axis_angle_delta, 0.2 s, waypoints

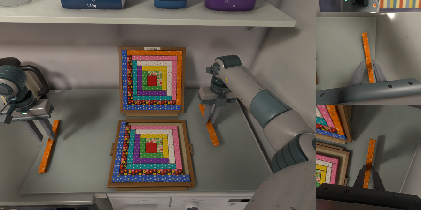R 706 -408 919, 0 0 -100, 24 -97 0, 21. L 529 208 916, 0 0 -100, -29 96 0, 33. Base. Camera 174 -250 1492, 71 8 -70, 13 -99 2

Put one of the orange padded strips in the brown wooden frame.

right position: -1.5 1.0 0.6; rotation: 0.00 0.01 1.00 6.5; gripper: 1.0
left position: 0.0 0.0 0.0
base: 0.0 0.0 0.0
